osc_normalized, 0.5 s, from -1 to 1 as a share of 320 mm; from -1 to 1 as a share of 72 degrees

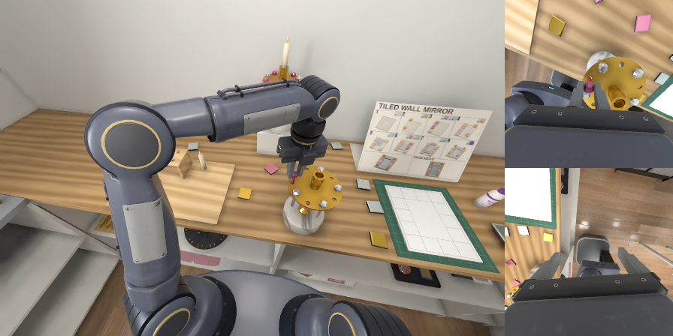R 117 -485 1192, 0 0 -100, -98 -21 0, 110. L 396 -63 1100, 0 0 -100, 34 -94 0, 19. Base. Head 8 49. Camera 48 9 1504, 65 9 -75, 14 -99 0

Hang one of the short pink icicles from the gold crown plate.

[0.000, 0.000, 0.000, 0.000, 0.000, 0.000, -1.00, 0.001, 0.001, -0.100, 0.000, 0.000, 0.000, 0.74, 0.000, 0.000, 0.000, 0.000, 0.000]
